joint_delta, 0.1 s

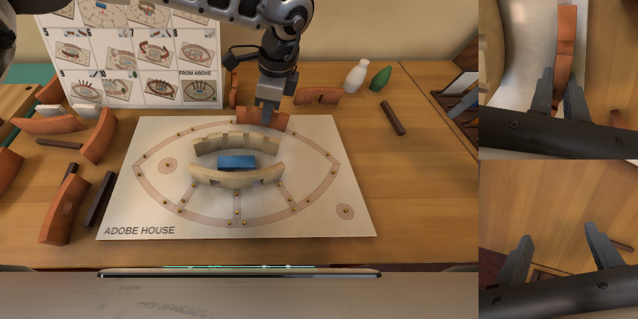R joints 102 88 -78 125 -76 108 -85, 300 -360 166, 0 0 -100, 82 57 0, 62. L joints 106 -3 -114 78 -68 71 148, 434 -65 48, 0 1 -100, 96 -27 0, 13. Torso joints 315. Base. Head 0 58. Camera 109 0 374, 53 0 -85, 0 -100 0

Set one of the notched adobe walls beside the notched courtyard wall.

L500500500500500500500514 B500500500
